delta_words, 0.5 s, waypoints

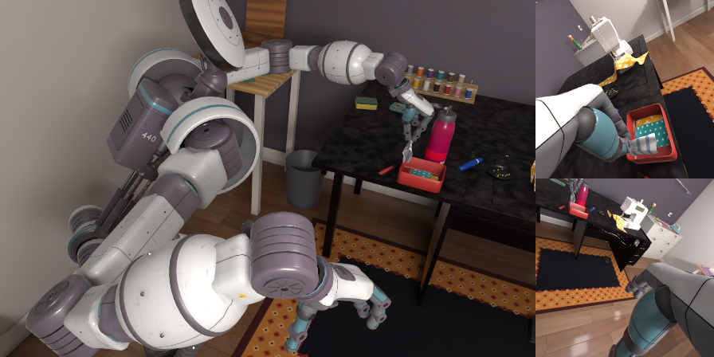R 132 610 473, 0 100 0, 90 0 43, 119, tips 21 -14 152, 30 130 154, 6 130 155. L 530 731 1366, 0 100 1, -100 0 9, 0, tips 21 -46 154, 25 -64 155, 9 -56 78. Base. Camera 1643, 3 56 83, 100 -5 0

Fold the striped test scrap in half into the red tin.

R right 0t500500500i500500500 L right 15 down 7 near 12 cw 5 open 1t501489497i501510497m500500500 B500500500
